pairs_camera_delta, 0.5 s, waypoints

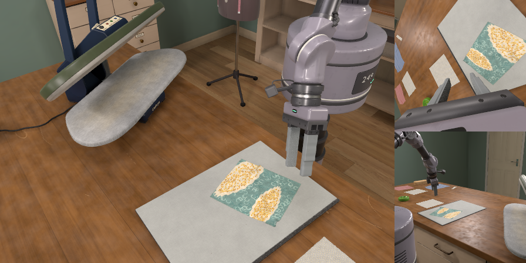R 236 80 741, -4 98 22, -22 -22 95, 55. Camera 711, -5 -77 -64

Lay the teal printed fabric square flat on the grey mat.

done
